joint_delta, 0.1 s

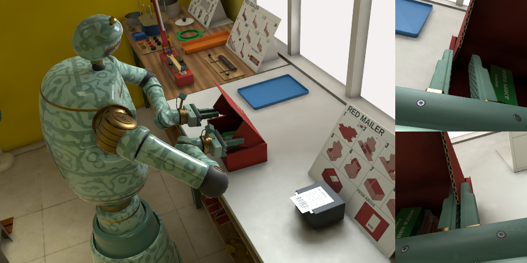R joints 65 34 -103 122 8 -116 140, 498 -115 914, 98 -2 -18, -2 -100 -1, 2. L joints 56 35 -97 124 -1 -110 132, 480 107 912, 98 -3 -18, -3 -100 2, 22. Torso joints 301. Base. Camera 66 -1258 1845, 19 79 -58, 94 -32 -13

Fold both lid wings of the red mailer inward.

R500501501500501502502498 L479513495532490472502500
